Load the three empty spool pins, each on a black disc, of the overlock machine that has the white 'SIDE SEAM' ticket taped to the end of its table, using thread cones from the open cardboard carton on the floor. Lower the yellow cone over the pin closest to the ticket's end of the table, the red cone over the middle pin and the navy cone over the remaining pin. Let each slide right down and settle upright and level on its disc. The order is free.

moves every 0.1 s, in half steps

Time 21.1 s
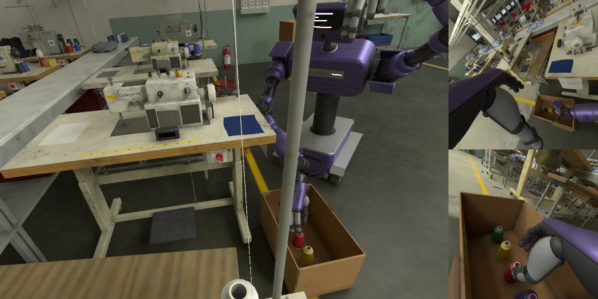C532 R591771478516596478439492421073t526532717i541632720m511632719r483570615l463568604e560664632 L635534527500600500559500580168t526519716i541318718m511317719r483430615l463432605e743536524

hold
hold
hold
R501494503
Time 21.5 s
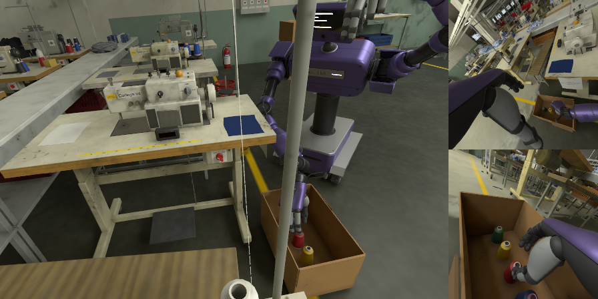C532 R591771478515596478439491421073t526532717i541632720m511632719r483570615l463568604e560664632 L635534527500600500559500580168t526519716i541318718m511317719r483430615l463432605e743536524

R501494503
hold
hold
R501500503
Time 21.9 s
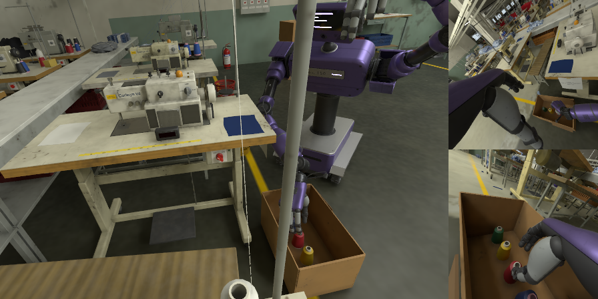C532 R591771478515596478439491421073t526532717i541632720m511632719r483570615l463568604e560664632 L634534527500600500559500580168t526519716i541318718m511317719r483430615l463432605e743536524

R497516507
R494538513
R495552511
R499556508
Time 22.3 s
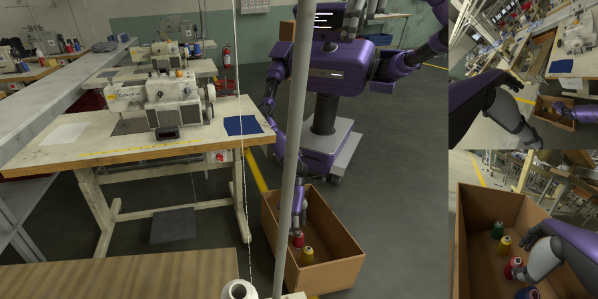C532 R590780479516596479440492421073t526532717i541632720m511632719r483570615l463568604e563667633 L634534527500600500559500580168t526519716i541318718m511317719r483430615l463432605e743536524

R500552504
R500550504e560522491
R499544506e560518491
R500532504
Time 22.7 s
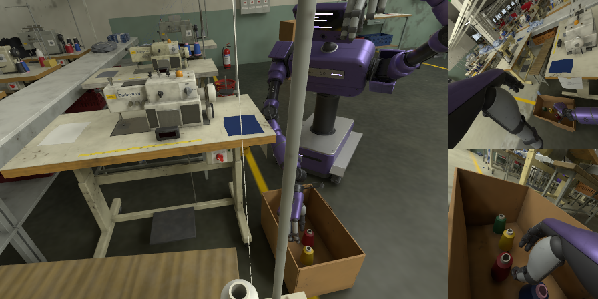C532 R590791480516596479440493421073t526532717i541632720m511632719r483570615l463568604e571671632 L634534527500600500559500580168t526519716i541318718m511317719r483430615l463432605e743536524

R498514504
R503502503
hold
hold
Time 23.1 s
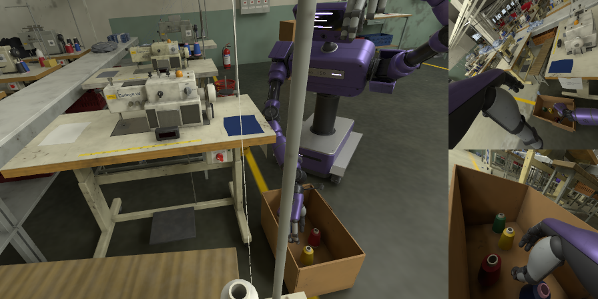C532 R590792480516596478439492421073t526532717i541632720m511632719r483570615l463568604e573672632 L635534527500600500559500580168t526519716i541318718m511317719r483430615l463432605e743536524

hold
R500474504
R501452503
R502430501500496500500
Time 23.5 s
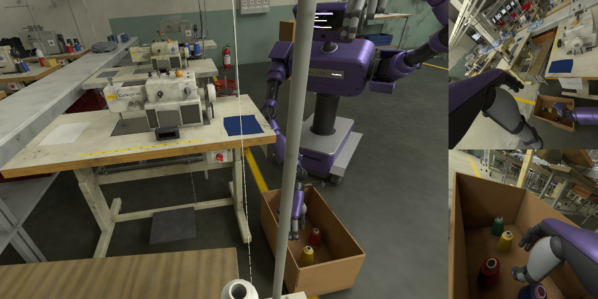C532 R590785479515596476439490422073t526532717i541632720m511632719r483570615l463568604e568671633 L634534527500600500559500580168t526519716i541318718m511317719r483430615l463432605e743536524

R510426502503492499500e467474495
R521432503503486499500e473470492
R534444502505478498500e482474492
R539464502503474497500e492484492
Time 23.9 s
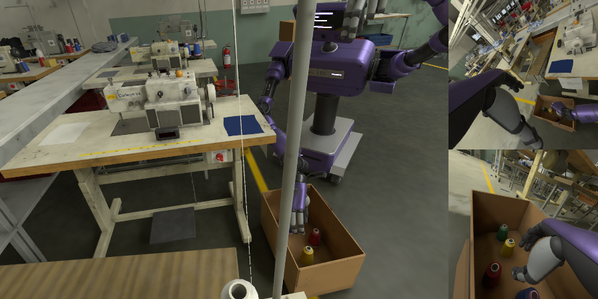C532 R595772480517596479448490415073t526532717i541632720m511632719r483570615l463568604e558665634 L635534527500600500559500580168t526519716i541318718m511317719r483430615l463432605e743536524

R540480502503472497500e503492493
R542488503501472498500e512504499
R543486501499472497500e515512500
R542488503499474497500e517510496
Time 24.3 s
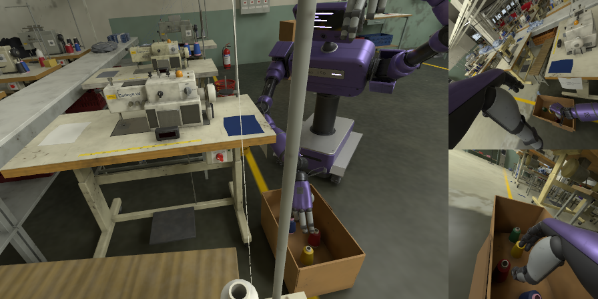C532 R604770480521596484467491406073t526532717i541632720m511632719r483570615l463568604e557664634 L635534527500600500559500580168t526519716i541318718m511317719r483430615l463432605e743536524

R540492502501474498500
R539490502498476499500
R534486502498480499500
R525490502499486497500
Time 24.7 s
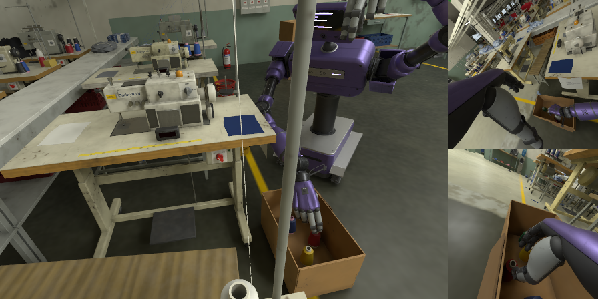C532 R612769481523596488484491402073t526532717i541632720m511632719r483570615l463568604e558662632 L635534527500600500559500580168t526519716i541318718m511317719r483430615l463432605e743536524

R516494503499490497500
R509496504
hold
hold
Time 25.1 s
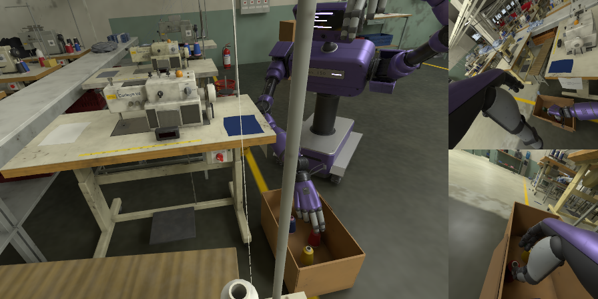C532 R614769481524596488487491401073t526532717i541632720m511632719r483570615l463568604e558661631 L635534527500600500559500580168t526519716i541318718m511317719r483430615l463432605e743536524

hold
hold
hold
R503522503
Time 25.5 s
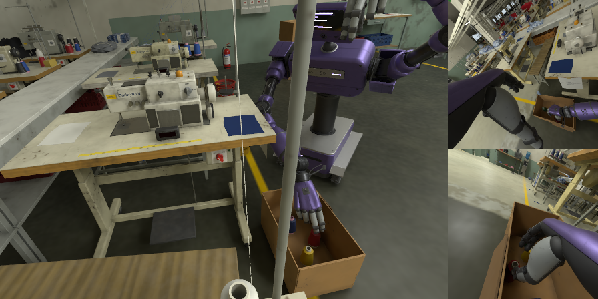C532 R614769480525596488487491401073t526532717i541632720m511632719r483570615l463568604e558661632 L635534527500600500559500580168t526519716i541318718m511317719r483430615l463432605e743536524

R505548504500498500500
R506564507e564546499
R504562506e566550503
R501558507e568542499
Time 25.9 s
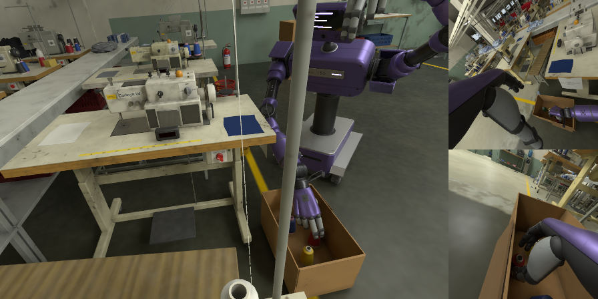C532 R615781481526596490488493401073t526532717i541632720m511632719r483570615l463568604e567668632 L634534527500600500559500580168t526519716i541318718m511317719r483430615l463432605e743536524

R502554505e570532495
R499546506e567528492
R500534504e560520493
R500516504e546512494
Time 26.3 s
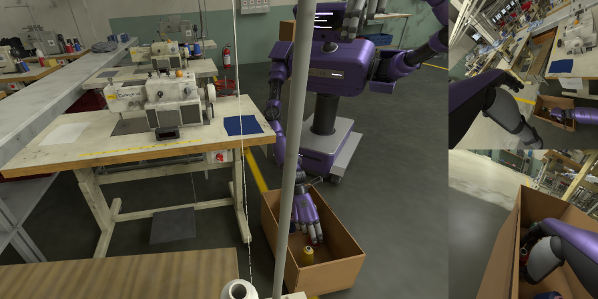C532 R614792481526596489488492401073t526532717i541632720m511632719r483570615l463568604e576672631 L634534527500600500559500580168t526519716i541318718m511317719r483430615l463432605e743536524

R502500505e532508497
Re525506498
hold
Rt500504501i500495500m500497501
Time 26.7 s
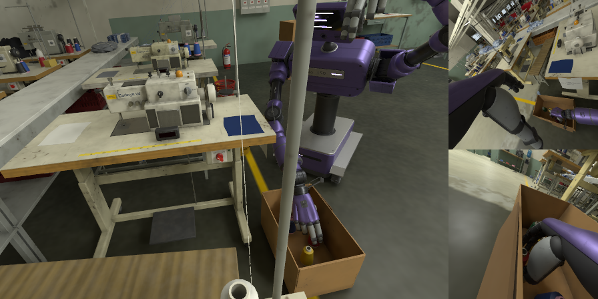C532 R614793481525596489488492401073t526532717i541631720m511632719r483570615l463568604e578672631 L634534527500600500559500580168t526519716i541318718m511317719r483430615l463432605e743536524

Ri500494500m500496501
R503492508500500500500t500505500i500494500m500496500
Rt500505500i500494500m500494500
R502492510t500505500i500494500m500495500
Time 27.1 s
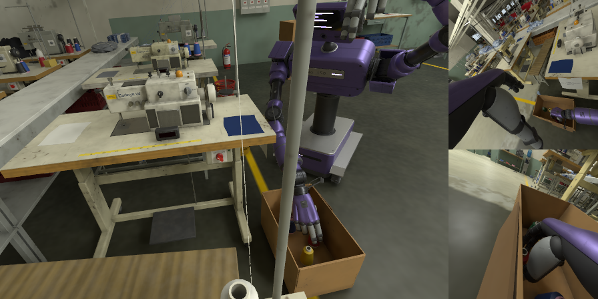C532 R615793481525596489488492401059t527539718i541623720m511625719r483570615l463568604e578672631 L635534527500600500559500580168t526519716i541318718m511317719r483430615l463432605e743536524

Rt500504500i500494500m500495500
Rt500505500i500494500m500495500
Rt499505500i500494500m500495500
Rt499505500i500494500m500495500
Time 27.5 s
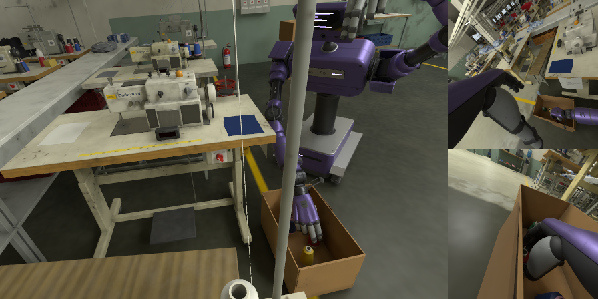C532 R614793481525596489488492401046t526544718i541616720m511619719r483570615l463568604e578672631 L634534527500600500559500580168t526519716i541318718m511317719r483430615l463432605e743536524

Rt500505500i500499500m500495500
Rt500500499m500495500
Rt500504499i500496499m500499499
Rt501510498i499492498m500497498r500501497l500500497
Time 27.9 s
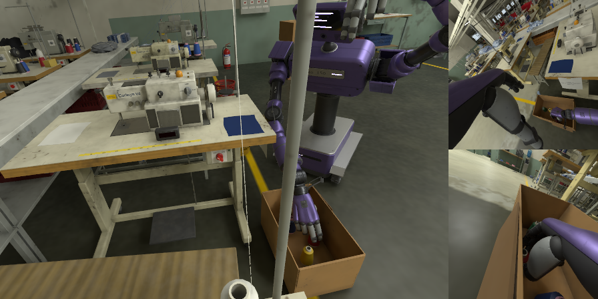C532 R614793481525596489488492401044t526544718i542614720m511616719r483570615l463568604e578672631 L634534527500600500559500580168t526519716i541318718m511317719r483430615l463432605e743536524

Rt501517497i499491498m500495498r500500495l501501495
Rt501518496i499491498m500493498r500500495
R500490509r500500495l501501496
R501484507t502517496i499490498r500501495l501501496
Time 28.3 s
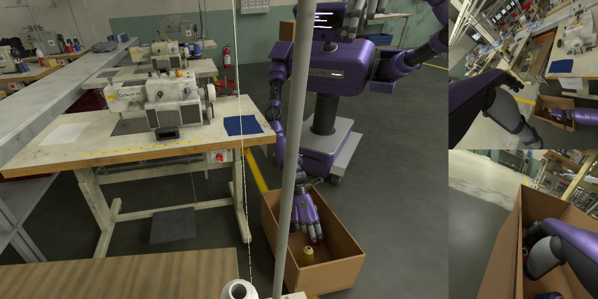C532 R614792481525596489487492401042t526547718i542614720m511615719r483570609l463570598e577672631 L634534527500600500559500580168t526519716i541318718m511317719r483430615l463432605e743536524

R501466507r500501495l501501496
R503444508r500501495l500501496
R502422505502500501500i498490497r499501495l500501496
R502408505504500502500e457468494
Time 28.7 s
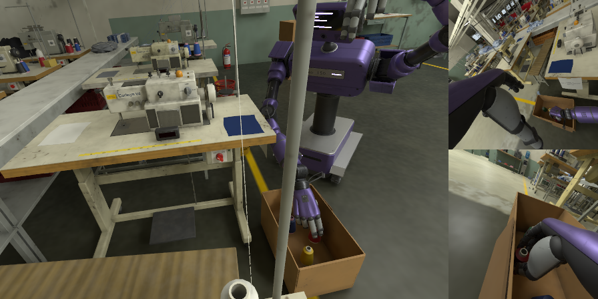C532 R614780480524596487486490401041t526547718i542614720m511615719r483571602l462571593e568670632 L634534527500600500559500580168t526519716i541318718m511317719r483430615l463432605e743536524

R504402506505498502500r499501496l500501496e462456488
R503400508509496504500e473452482
R503400508515496506500r500502497l500502498e487444475
R503396508518496510500e500434465
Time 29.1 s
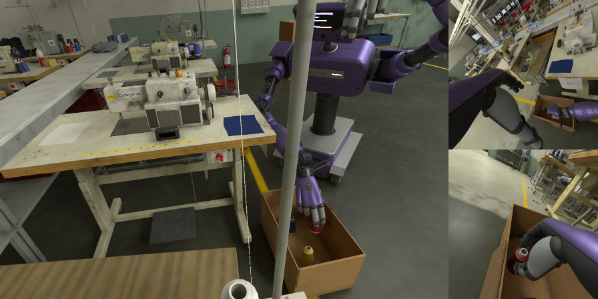C532 R613759481519598491486494401041t526547718i542614720m511615719r483573599l461573589e557659631 L634534527500600500559500580168t526519716i541318718m511317719r483430615l463432605e743536524

R503394508521494516500r500503499e516426459
R501388507524494519500e532418451
R502388510527494523500e550414445
R499388513528492525500e564416447
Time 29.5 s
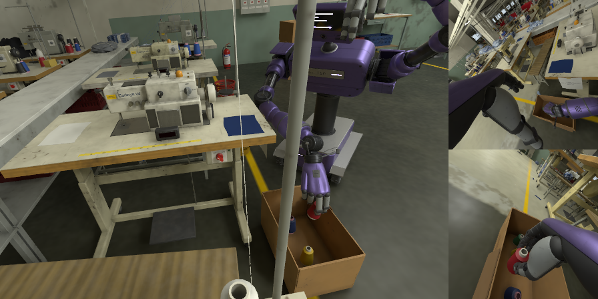C532 R612740484506600504488505401041t526547718i542614720m511615719r483575598l461574589e557641623 L634534527500600500559500580168t526519716i541318718m511317719r483430615l463432605e743536524

R498388519528490525500e567420453
R495388526526490525500e558426462
R491394535523492523500e542434473
R486398542520492520500e528440482
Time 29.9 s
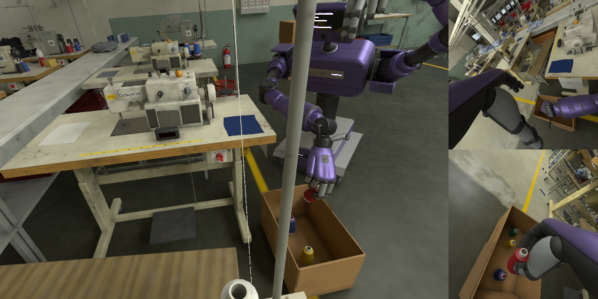C532 R609714491486597522491520403041t526547718i542614720m511615719r483575598l461574589e564623616 L634534527500600500559500580168t526519716i541318718m511317719r483430615l463432605e743536524

R483400549519492517500e511446490
R482404556517492516500e500450496
R479412563516494514500e488456503
R476414566515496511500e479458508
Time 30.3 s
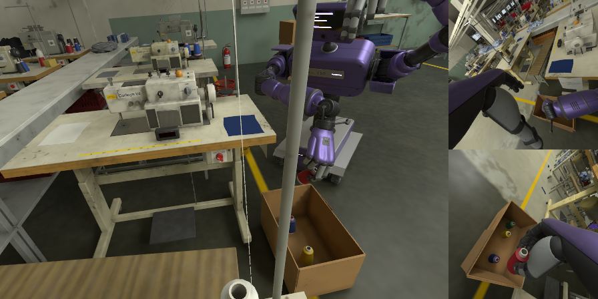C532 R604697502475593527493526404041t526547718i542614720m511615719r483575598l461574589e557609618 L634534527500600500559500580168t526519716i541318718m511317719r483430615l463432605e743536524

R473414571515496506500e470462513
R472420573513496506500e463466519
R469424576511498505500e459468524
R469428580512500503500e458474525
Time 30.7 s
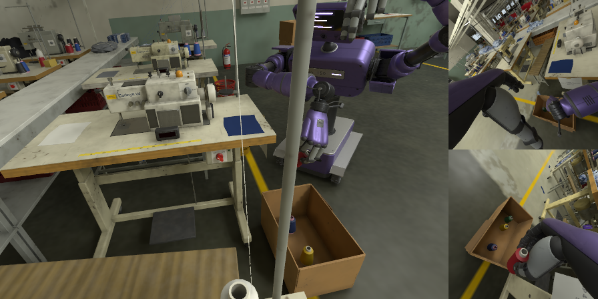C532 R597680518470591528495527404041t526547718i542614720m511615719r483575598l461574589e543598625 L634534527500600500559500580168t526519716i541318718m511317719r483430615l463432605e743536524

R467428581511500500500e454474530
R468432584e448476539
R464434587509500500500e446476544
R465436590507500499500
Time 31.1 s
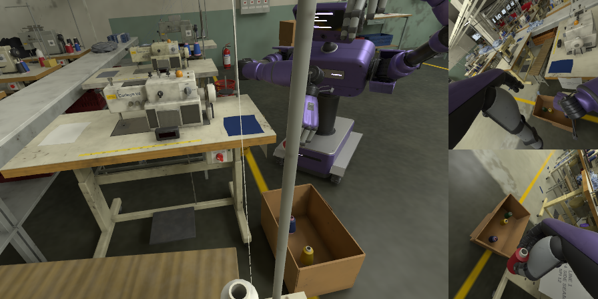C532 R589664539470591527497527404041t526547718i542614720m511615719r483575598l461574589e528591636 L635534527500600500559500580168t526519716i541318718m511317719r483430615l463432605e743536524

R465438590505502498500t503516496r499501499
R464444591506502496500
R462444592506502496500e446490559
R462442592504502495500e448486565
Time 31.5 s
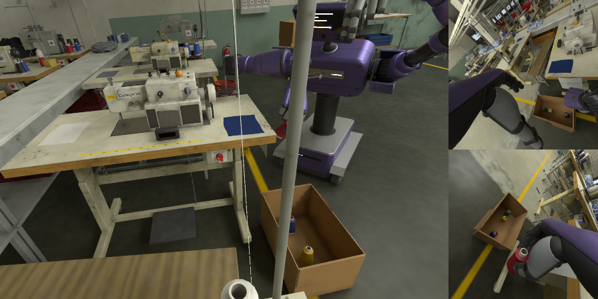C532 R581652558472593523497523403041t527547718i542614720m511615719r482575598l461574589e513586652 L634534527500600500559500580168t526519716i541318718m511317719r483430615l463432605e743536524

R464442593504502495500e452490564
R464442593503502497500e453492569
R464444593504502495500e456494570
R464444593504502495500e460494572
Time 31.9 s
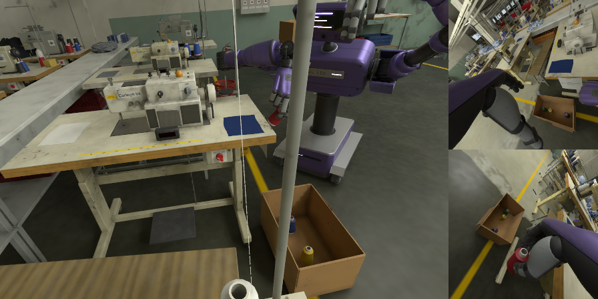C532 R573640578476595520497520402041t527547718i542614720m511615719r482575598l461574589e500583670 L634534527500600500559500580168t526519716i541318718m511317719r483430615l463432605e743536524

R464442593504502495500e463492575
R464442593502502496500
R462442592502502495500
R460442592502502495500
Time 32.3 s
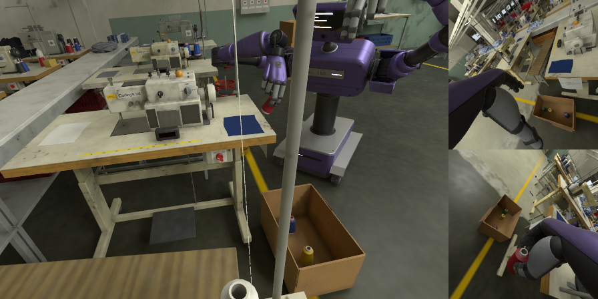C532 R564629598480597516497516401041t527547718i542614720m511615719r482575598l461574589e490581692 L634534527500600500559500580168t526519716i541318718m511317719r483430615l463432605e743536524

R456442590502502495500
R454440589502502495500e475504596
R451440588502500495500e482504597
R448438584501500494500e487504599
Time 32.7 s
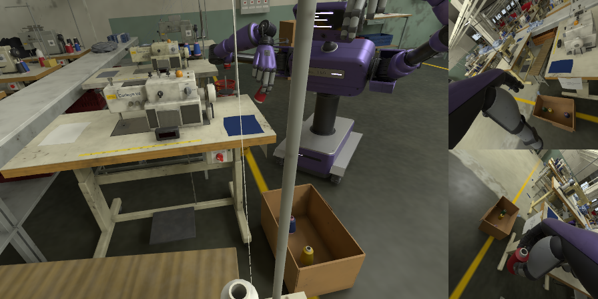C532 R554616616484598512498512401041t527547718i542614720m511615719r482575598l461574589e484581716 L635534527500600500559500580168t526519716i541318718m511317719r483430615l463432605e743536524

R445438581501500492500
R440436577500500491500
R436432572500502491500
R431432568500502491500e502516580
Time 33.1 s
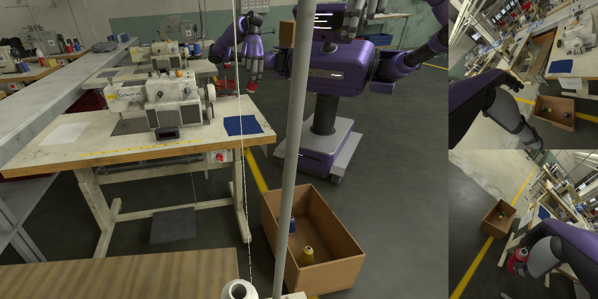C532 R543605630489599509499508400041t527547718i542614720m511615719r482575598l461574589e483584741 L635534527500600500560500580168t526519716i541318718m511317719r483430615l463432605e743536524

R421436555500500491500e505516574
R415438546498500490500
R409438532499500488500
R404438519499500488500
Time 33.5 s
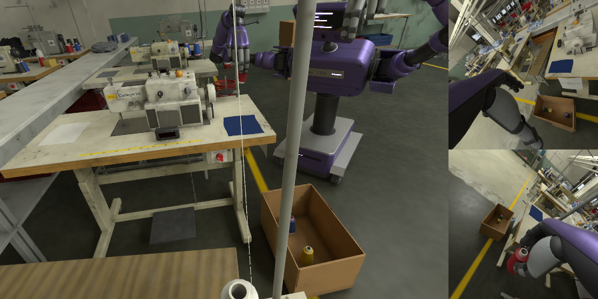C532 R522590640500600505501505400041t527547718i542614720m511615719r482575598l461574589e484587758 L634534527500600500559500580168t526519716i541318718m511317719r483430615l463432605e743536524

R402444501498500490500
R401450487496498489500e493502475
R403454473496498489500e490496458
R408454462497500492500e489490441
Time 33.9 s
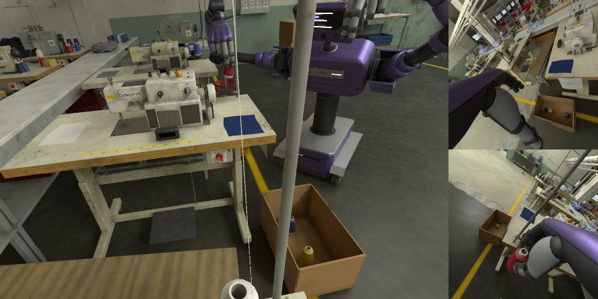C532 R502580636511599502504502400041t527547718i542614720m511615719r482575598l461574589e484587756 L634534527500600500559500580168t526519716i541318718m511317719r483430615l463432605e743536524

R416456448496500494500e489490430
R423458440496498494500e491484420
R432462435495498496500e493482412
R440466428493498497500e496482409
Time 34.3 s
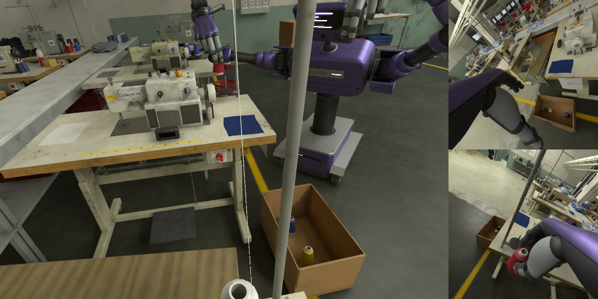C532 R486571622519598500506499400041t527547718i542614720m511615719r482575598l461574589e483583741 L634534527500600500559500580168t526519716i541318718m511317719r483430615l463432605e743536524

R449468421493498497500e500482406
R455470417495498498500e504478401
R465472415494498499500e510474402 Le492510494
R472474414494498499500e516472402
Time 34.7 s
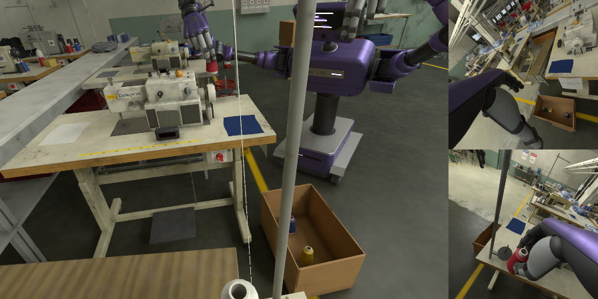C532 R477565604525597498510496401041t527547718i542614720m511615719r482575598l461574589e484577721 L635534527500600500559500580168t526519716i541318718m511317719r483430615l463432605e743536524

R477478413493500501500e519476406
R482480416493500501500e523476407
R491482435493500501500e520480424
R498486455
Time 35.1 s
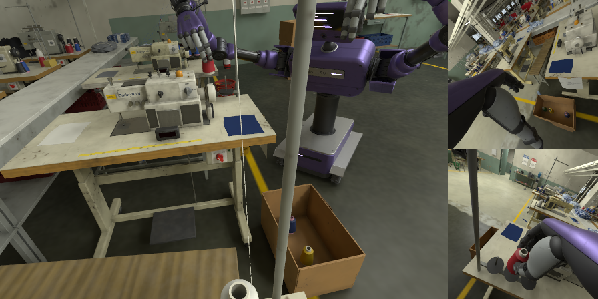C532 R473561588528596497512493401041t527547718i542614720m511615719r482575598l461574589e489569703 L635534527500600500559500580168t526519716i541318718m511317719r483430615l463432605e743535524

R499494478
R500498491
R502498496
R502494501497500501500t501516496i498489497m500495498
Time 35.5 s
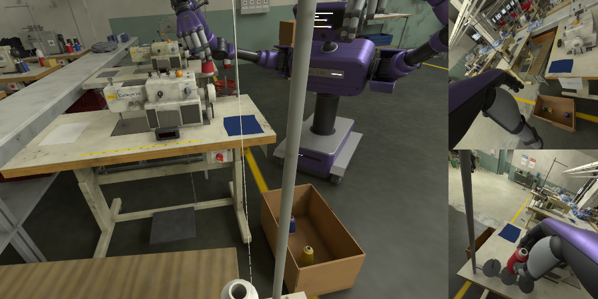C532 R473561585527596495511492401041t527547718i542614720m511615719r482575598l461574589e490569701 L634534527500600500559500580168t526519716i541318718m511317719r483430615l463432605e743536524

hold
hold
hold
R504498502
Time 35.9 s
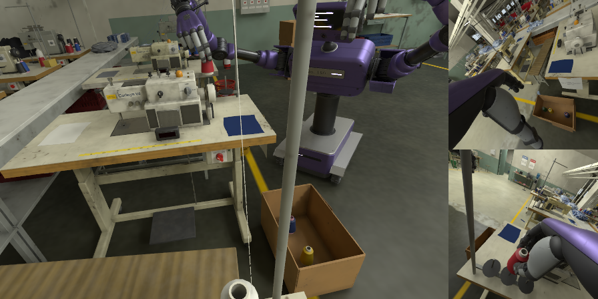C532 R473561585527596495511492401041t526546717i542614720m511615719r482575598l461574589e490569702 L634534527500600500559500580168t526519716i541318718m511317719r483430615l463432605e743535524

R503508499
R502526496
R500544496
R499552497
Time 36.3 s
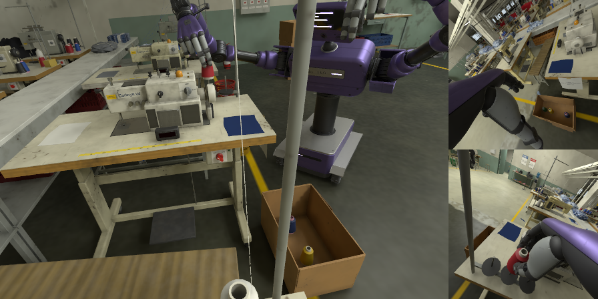C532 R473568584526597495511492401041t526546717i542614720m511615719r482575598l461574589e488573703 L634534527500600500559500580168t526519716i541318718m511317719r483430615l463432605e743535524

R502552501
R503554503e489542506
R500552504e490536507
R499544502
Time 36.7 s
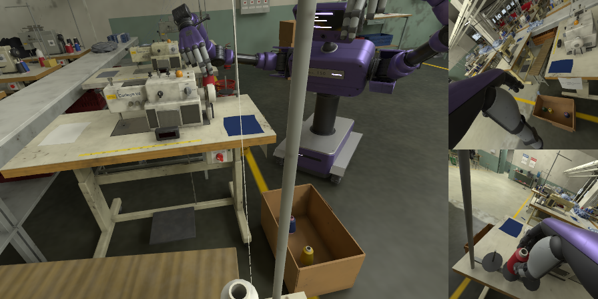C532 R473581584526596495511492401041t526546717i542614720m511615719r482575598l461574589e485582708 L634534527500600500559500580168t526519716i541318718m511317719r483430615l463432605e743536524

R501532503
R504522502
R501520503
R501522503
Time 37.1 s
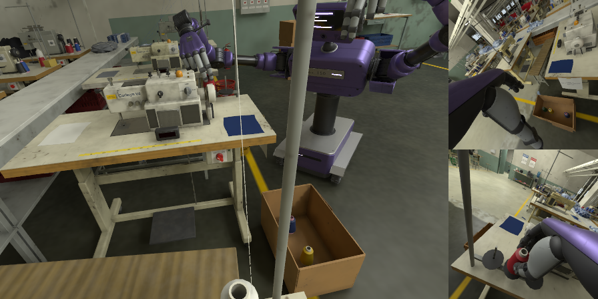C532 R473587584526596495511492401041t526546717i542614720m511615719r482575598l461574589e484586711 L635534527500600500559500580168t526519716i541318718m511317719r483430615l463432605e743536524

R501516503
hold
hold
hold
R502502501t502512498i498492498m500496499
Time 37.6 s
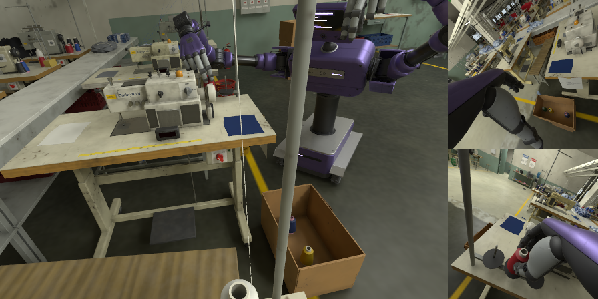C532 R473588584527596495511491401041t526546717i542614719m511615718r482575598l461574589e484588711 L635534527500600500559500580168t526519716i541318718m511317719r483430615l463432605e743536524

R502500501t501504500i499497500m500499500
Rt500499500i500501500m500501500l500500501
R502498501t500498500i500502500m500502500l500500501
R502496501t500497500i500503500m500504500l501500500
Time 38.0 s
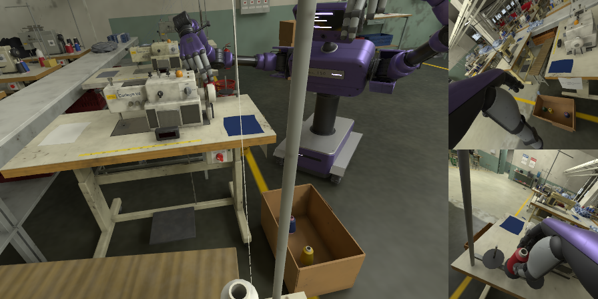C532 R473587584527596495511492401045t526544718i542616720m511616719r482575598l461574590e484587711 L634534527500600500559500580168t526519716i541318718m511317719r483430615l463432605e743536524

R501490503t500496500i500504500m500504500l501500500
R501470503t500489499i500514499m500512500r501496505l502497504
R501446503t500490500i500514500m500512501r501495507l501498505
R504430506r500499509l501497509
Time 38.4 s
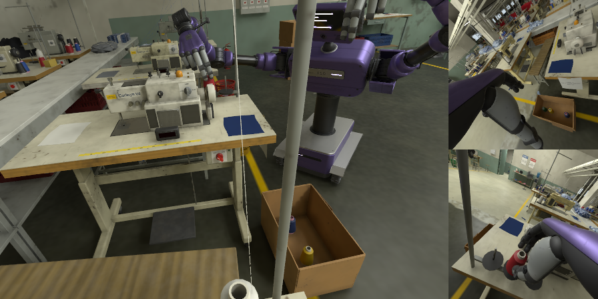C532 R472582584527596495511491401067t526535717i542628719m511628719r483572603l462571593e485584709 L634534527500600500559500580168t526519716i541318718m511317719r483430615l463432605e743536524

R508426512499502502500m500504500r500499506l500499504e515456471
R514432537498504504500l500499503
R520440563498508505500r500500504l501500503
R527454588498510505500r499501506l501500503
